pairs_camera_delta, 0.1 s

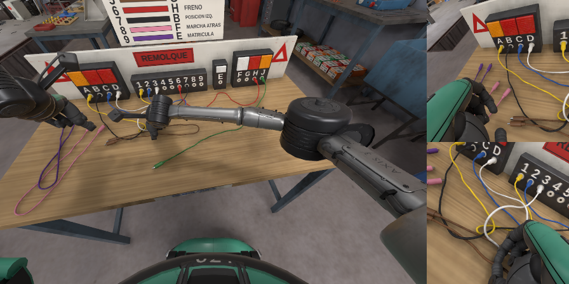R -226 -25 569, -24 66 71, -33 -75 58, 0, tips 18 39 107, 19 51 109, 6 44 69, -10 40 61, -21 40 55. L -355 -52 437, 16 44 88, 77 50 -39, 13, tips 17 -27 107, 17 -66 108, 6 -44 74, -10 -40 66, -21 -39 60. Base. Head 0 46. Camera 452, 0 -61 -79

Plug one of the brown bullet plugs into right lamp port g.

R: grip=+1 thumb thumb_x=+3 thumb_y=+23 thumb_z=-17 index index_x=+5 index_y=-21 index_z=-18 middle middle_x=+0 middle_y=+0 middle_z=-3 ring ring_x=+0 ring_y=+0 ring_z=-2 little little_x=+0 little_y=+0 little_z=-2 | L: position x=+0 y=+0 z=+0 grip=+1 thumb thumb_x=+0 thumb_y=+1 thumb_z=+0 index index_x=+0 index_y=+0 index_z=+0 middle middle_x=+0 middle_y=+0 middle_z=+0 ring ring_x=+0 ring_y=+0 ring_z=+0 little little_x=+0 little_y=+0 little_z=+0 | base forward=+0 left=+0 turn_left=+0.0
